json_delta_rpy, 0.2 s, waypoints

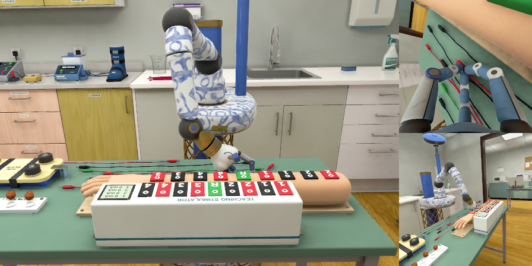R 482 121 824, 1 72 -69, -1 -69 -72, 5, tips 0 -14 146, 9 2 142, -8 2 142. Base. Camera 1352 -22 1297, -94 -1 -34, -1 100 -2

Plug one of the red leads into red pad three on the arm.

{"arm": {"position": {"x": 2.0, "y": -8.0, "z": 33.5}, "rotation": {"roll": -1.6, "pitch": -0.1, "yaw": 2.5}, "grip": 0.00, "thumb": {"thumb_x": 0.0, "thumb_y": 1.5, "thumb_z": -0.5}, "index": {"index_x": -10.7, "index_y": -1.7, "index_z": -5.5}, "middle": {"middle_x": 10.6, "middle_y": -1.7, "middle_z": -5.5}}, "base": {"forward": -0.1, "left": 0.0, "turn_left": 0.0}}
